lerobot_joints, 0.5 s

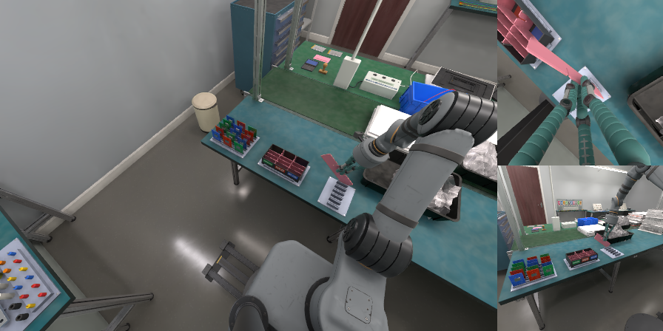R joints -6 4 42 106 15 40 61, 587 98 865, 0 24 -97, 100 0 0, 7. Torso joints 764. Base. Camera -2 207 1584, 45 30 -84, 56 -83 0
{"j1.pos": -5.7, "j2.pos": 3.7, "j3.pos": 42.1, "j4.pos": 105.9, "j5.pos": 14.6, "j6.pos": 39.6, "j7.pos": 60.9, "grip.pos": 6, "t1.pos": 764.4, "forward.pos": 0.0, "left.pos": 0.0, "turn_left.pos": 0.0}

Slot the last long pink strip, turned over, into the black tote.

{"j1.pos": 7.1, "j2.pos": 4.7, "j3.pos": 48.5, "j4.pos": 103.2, "j5.pos": 34.0, "j6.pos": 57.0, "j7.pos": 22.9, "grip.pos": 0, "t1.pos": 764.4, "forward.pos": 0.0, "left.pos": 0.0, "turn_left.pos": 0.0}
